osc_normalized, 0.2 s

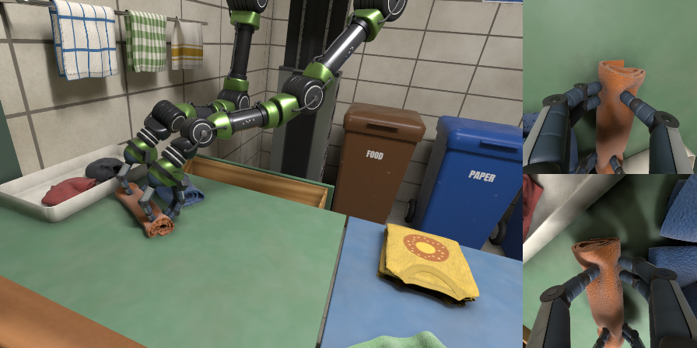R 585 -318 832, 17 -8 -98, -87 45 -19, 26, tips 0 -23 146, 12 20 147, -12 20 147. L 659 -177 831, 17 -8 -98, 87 -45 18, 26, tips 0 23 146, 12 -20 147, -12 -20 147. Base. Camera 1179 264 1273, -86 -29 -43, -36 93 8

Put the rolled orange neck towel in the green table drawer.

[0.008, -0.001, 0.009, 0.001, 0.005, 0.002, 0.88, 0.000, 0.008, 0.001, 0.000, -0.020, 0.001, 0.000, -0.007, 0.000, 0.002, -0.001, 0.007, 0.000, 0.009, -0.001, 0.87, 0.000, 0.021, 0.001, 0.000, 0.020, 0.001, 0.000, 0.012, 0.002, 0.000, 0.000, 0.000]
